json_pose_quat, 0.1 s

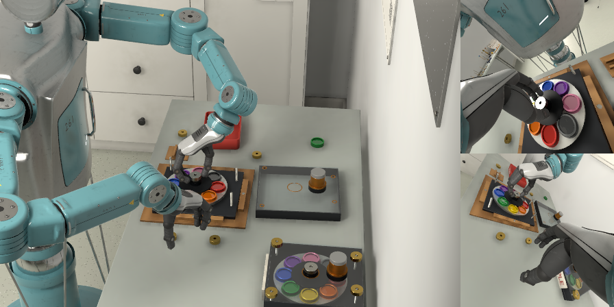R 445 -247 93, 1 0 -100, 59 81 0, 70, tips 15 4 124, 23 90 125, 6 90 125. L 425 2 65, 0 -1 -100, 89 45 0, 31, tips 15 -24 124, 24 -70 125, 7 -70 125. Base. Camera 690 -1465 1150, -10 82 -57, 99 12 -1
{"right": {"position": [0.445, -0.247, 0.093], "rotation": [0.002, 0.308, 0.951, 0.002], "gripper": 0.070, "thumb": [0.015, 0.004, 0.124], "index": [0.023, 0.090, 0.125], "middle": [0.006, 0.090, 0.125]}, "left": {"position": [0.425, 0.002, 0.065], "rotation": [0.001, 0.524, 0.851, -0.003], "gripper": 0.031, "thumb": [0.015, -0.024, 0.124], "index": [0.024, -0.070, 0.125], "middle": [0.007, -0.070, 0.125]}, "base": [0.000, 0.000, 0.000]}

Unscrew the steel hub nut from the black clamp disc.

{"right": {"middle": [0.006, 0.089, 0.125]}, "left": {"rotation": [0.003, 0.721, 0.693, 0.001], "middle": [0.007, -0.069, 0.125]}}
